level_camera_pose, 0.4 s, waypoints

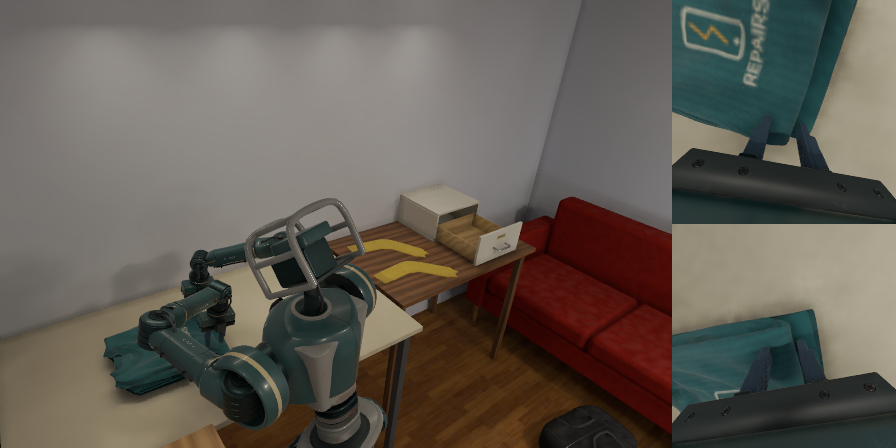R -458 1072 1349, -15 99 2, 84 12 53, 36. L -356 1074 1183, -16 99 3, 83 11 54, 36. Base. Camera 1944, 2 46 89, 100 -5 0
R385768587485599502584512553036 L411768546484599503583511554036 B500500500

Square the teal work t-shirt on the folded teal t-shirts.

R385774587488599504584508554036 L411774546488599506584507554036
